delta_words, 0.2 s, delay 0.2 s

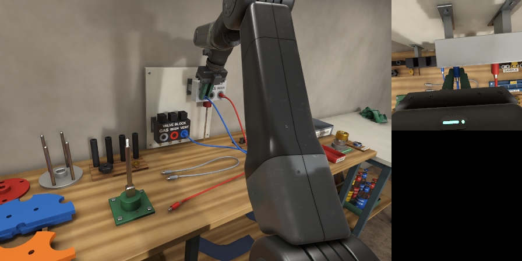R 52 211 871, -18 93 31, 86 0 50, 13. Camera 1360, 3 39 92, 100 -7 0

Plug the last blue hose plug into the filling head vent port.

R right 1 near 1 tipaway 0 open 13
